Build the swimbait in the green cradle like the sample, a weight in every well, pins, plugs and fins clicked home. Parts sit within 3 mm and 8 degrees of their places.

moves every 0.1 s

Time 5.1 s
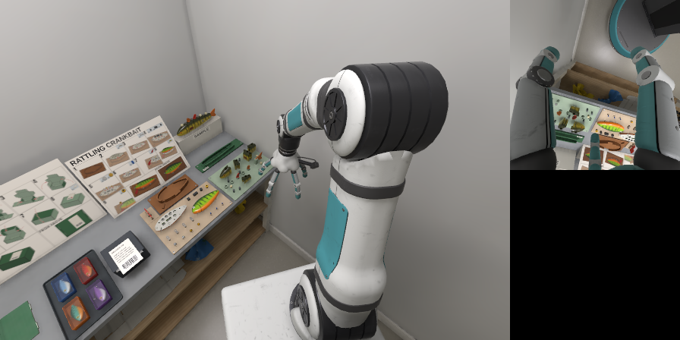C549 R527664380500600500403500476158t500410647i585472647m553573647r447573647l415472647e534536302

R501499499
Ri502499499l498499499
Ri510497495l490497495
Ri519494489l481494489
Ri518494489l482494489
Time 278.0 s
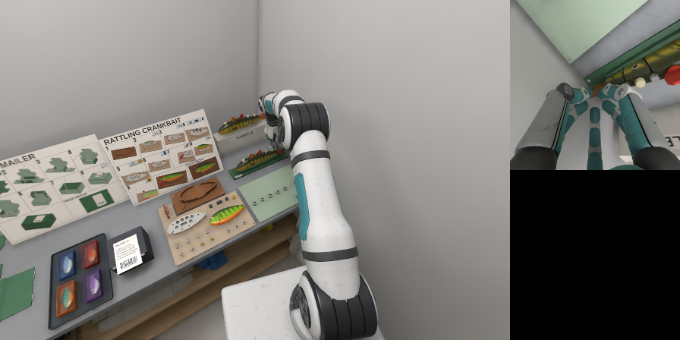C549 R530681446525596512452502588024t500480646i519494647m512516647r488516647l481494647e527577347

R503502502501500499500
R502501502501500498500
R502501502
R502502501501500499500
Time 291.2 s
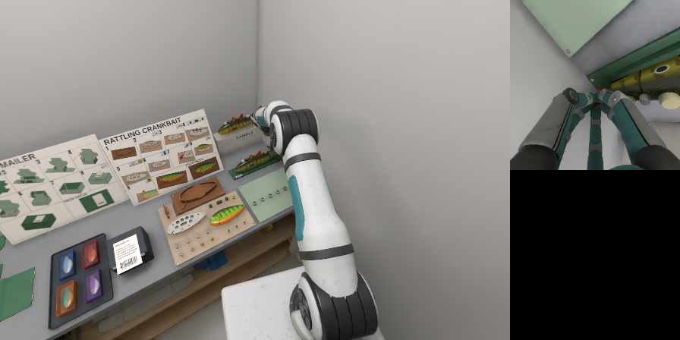C549 R533690450541588522452500588009t500489645i510497647m508511647r493511647l489497647e523583349

hold
R501500500500500502500
hold
hold
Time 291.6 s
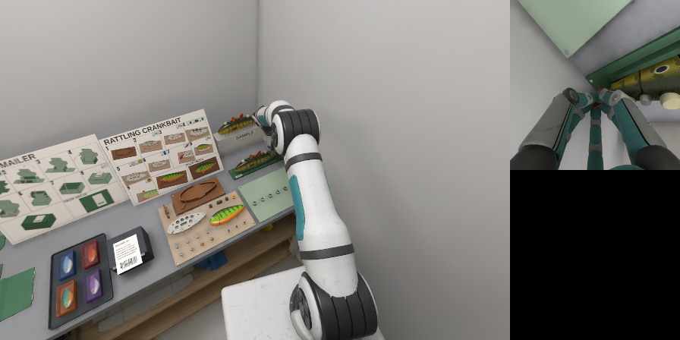C549 R533690450539590522452500588009t500490645i511497647m508511647r493511647l490497647e524583349

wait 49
Rl504503497
hold
hold
hold
hold
hold
hold
hold
hold
hold
hold
hold
Rt500498499i502504499m499498498r500497497l500502498
Rt500491501i509502501m502502500r497502499l493500500
Rt500488501i513500501m504505500r495505499l489499500
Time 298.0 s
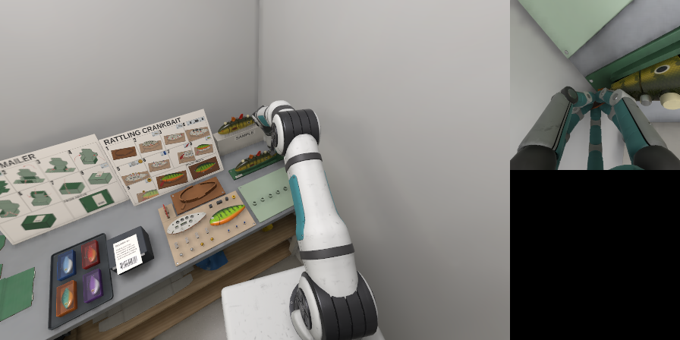C549 R533690450539589522452500588012t500487645i512496646m508512646r493512647l488497646e524583349

Ri512500501m504505500r495505500l489498501
R500500499i510499500r496504500
Rt500499500r498502500l498498500
R500500498i507499502l501499500
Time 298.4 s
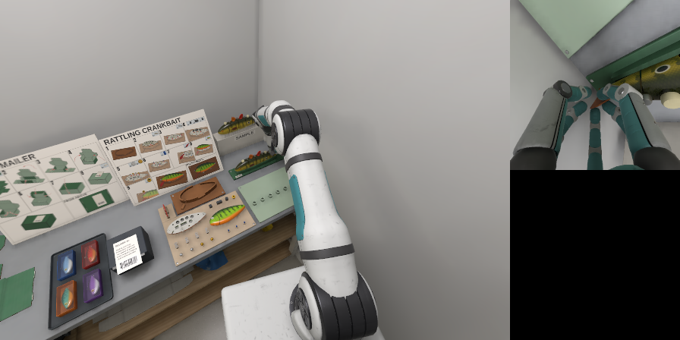C549 R533690451539589522452500588027t500477646i518494645m512517646r488517646l478495647e524583349

R500500498t500501501
hold
R501500498t500501500i505500502
Rt500501500l501500500
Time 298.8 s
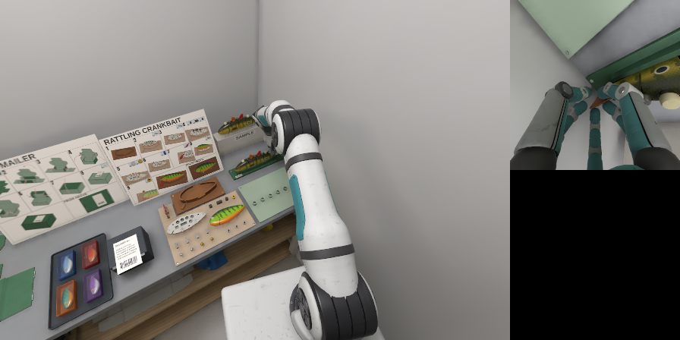C549 R533690450539590522452500588026t500478647i520493646m512517646r488517646l479494647e524582349

R500498498i504500502
R499489497
R496480494499500502500t500497500i506500501m502502500r498502500l498498499
R492475487497500505500t500494500i505499500m504505500r496505501l494497500
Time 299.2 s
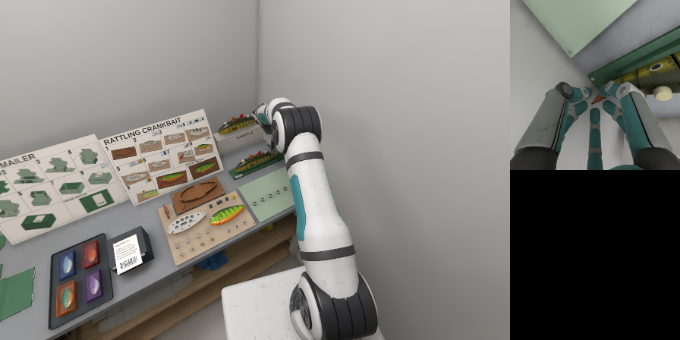C549 R533687449539590522452499588026t500479647i523493647m512517646r488517646l480494647e524579347

R488473480495500508500t500491500i506498499m506508500r495507500l491497500
R483471473494500510500t500490500i507497499m506509500r494509500l489497500
R479469467493500512500t500489500i509496499m507510500r493509500l489496500
R477470463492500513500i507497500r495507500
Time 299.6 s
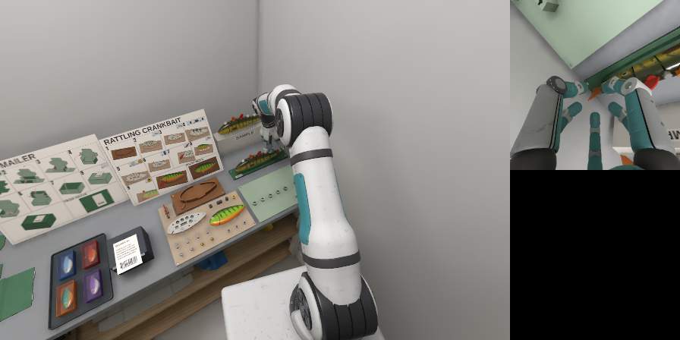C549 R524674438525596514452500588050t500466647i531490646m519527646r481526646l469490646e525566340

R477472463492500513500l495498500
R479476466493500513500
R482481470493500512500
R488490478494500510500
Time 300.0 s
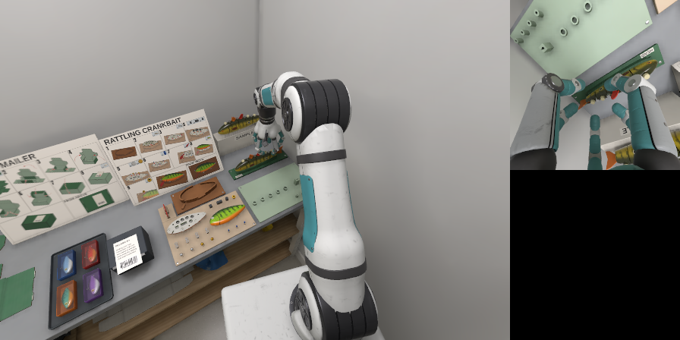C549 R514664423507600504452499588060t500462647i535488646m522531646r478530646l464488646e526555331

R493497487496500507500
R497500494497500504500
hold
hold
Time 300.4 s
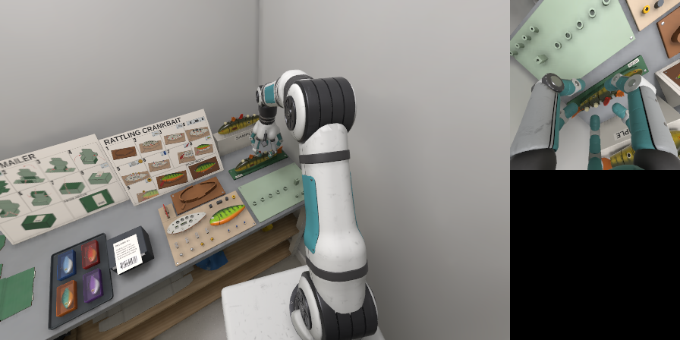C549 R512663420500600500452500588060t500462647i536488646m522531646r478530646l464488646e527554330

hold
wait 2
R502500498
hold
hold
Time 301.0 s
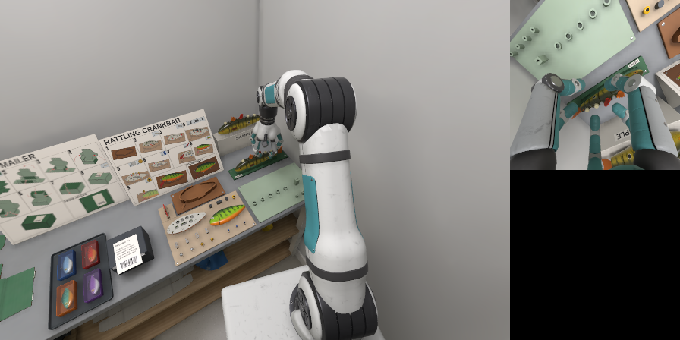C549 R512663419500600500452500588060t500462647i536488646m522531646r478530646l464488646e527554330

Rt500499500i501500500
R504500499502502500500t500496500i504499500m502503500r497504500l496499500
R508504497504503500500t500493500i508498500m504506500r495506500l493498500
R513513495505504500500t500490500i510497500m506508500r494508500l490497500
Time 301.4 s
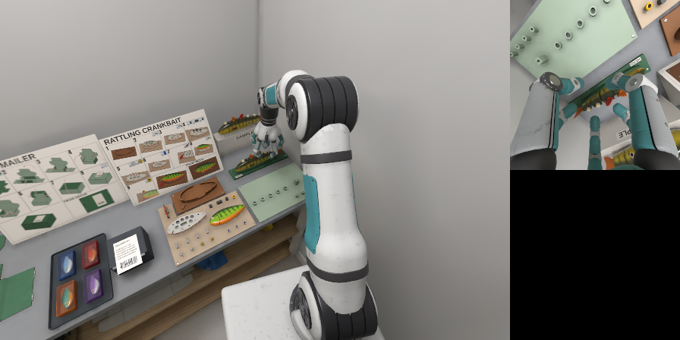C549 R514664419500600503454498589067t500458647i539487647m524533646r476533646l461487646e528553328

R517523495506506500500t500489500i511496500m507509500r494509500l489497500
R521533494507507501500t500489500i511496500m507509500r493510500l489496500
R524540493507507501500t500491500i510497500m506508500r494509500l490497500
R523541493507507501500t500494500
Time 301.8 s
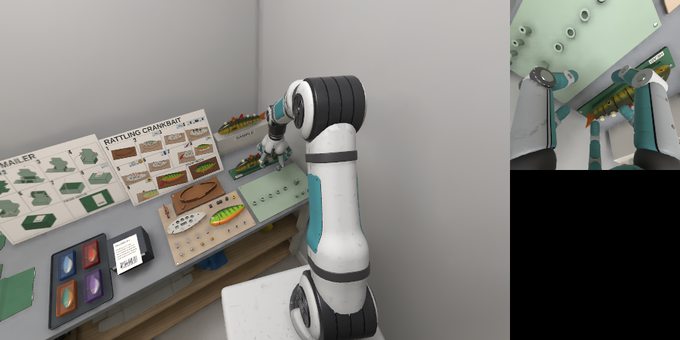C549 R521676417500599511461490592090t500446647i550484647m531543646r469543646l450484647e531553329

R520538494507507501500m502503500
R515531495505506500500r499501500
R509522497504504500500
R504511498
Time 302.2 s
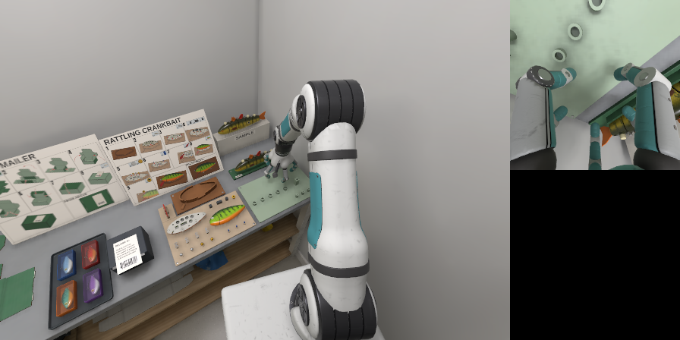C549 R528692416500598520471481594099t500442647i555482647m534546646r466547646l445482646e533557333

hold
hold
hold
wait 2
R500498500
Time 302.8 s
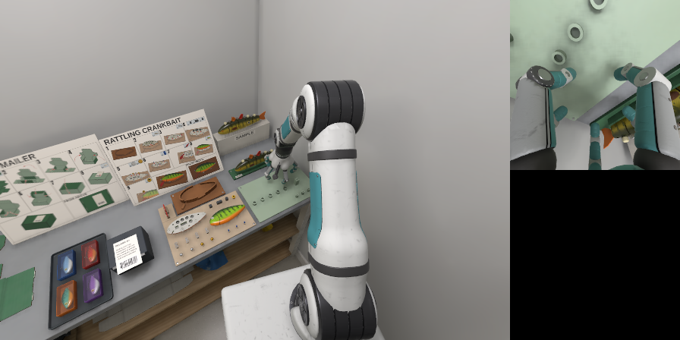C549 R529693415501598520471481594099t500442647i555482647m534546646r466547646l445482646e533557333

hold
R500499500
hold
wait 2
R498489499498499500500t500497500i503499500m502503500r498503500l497499500
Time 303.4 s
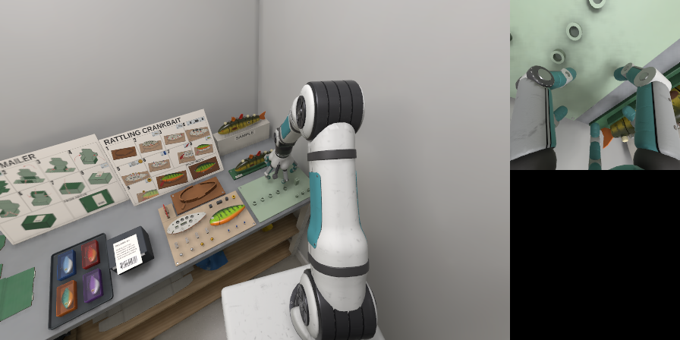C549 R528693416501598520471481594099t500442647i555482647m534546646r466547646l445482646e533557333

R495478499495498500500t500493500i506498500m504506500r496506500l494498500
R493470499493498500500t500491500i509497500m506508500r494508500l491497500
R491466499492498500500t500493500
R490463500492497500500
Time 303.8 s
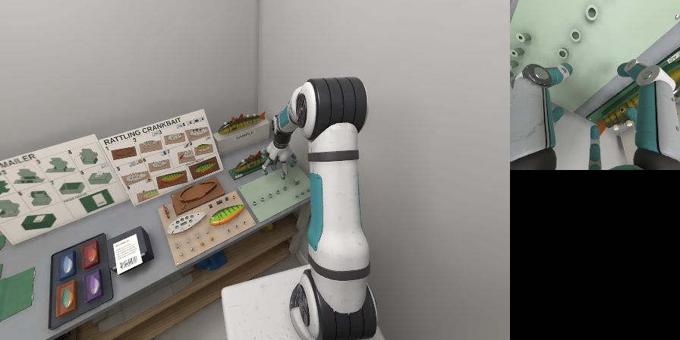C549 R525681415500599511468489594117t500433647i563480647m539554647r461554647l437480647e532554330

R491465499492497500500r499501500
R494471499493498500500
R496479499494498500500
R498489499
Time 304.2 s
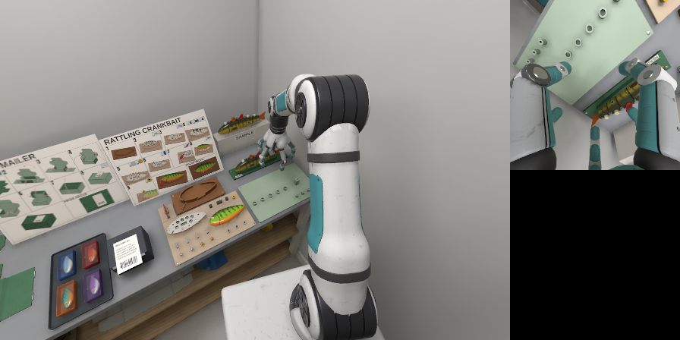C549 R522669415500600501465499594120t500432647i564479647m540555646r460555647l436479647e531552328

R499496499
hold
hold
hold
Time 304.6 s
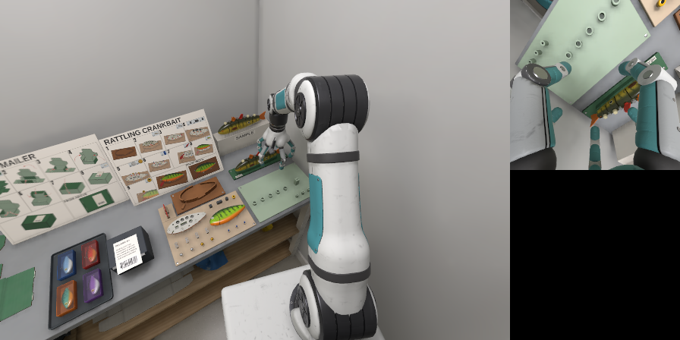C549 R521668415500600500464500593120t500432647i564479647m540555646r460555647l436479647e531552328

hold
hold
hold
hold
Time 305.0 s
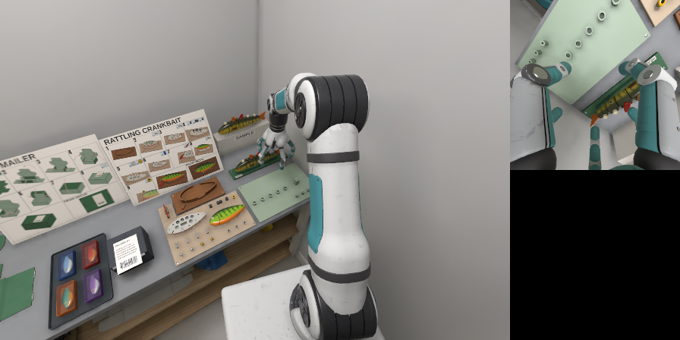C549 R521668415500600500464500593120t500432647i564479647m540555646r460555647l436479647e531552328

R501499500
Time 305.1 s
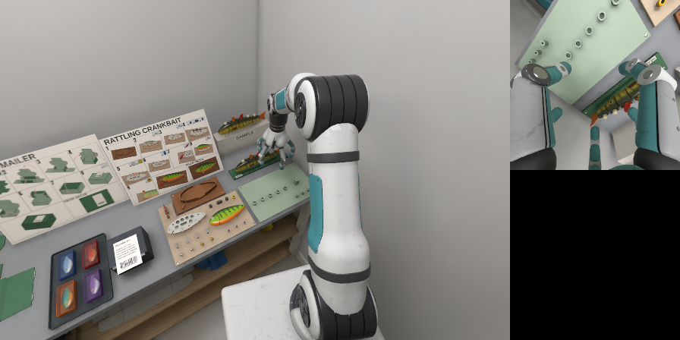C549 R521668415500600500464500593120t500432647i564479647m540555646r460555647l436479647e531552328

hold
hold
R501499499
done
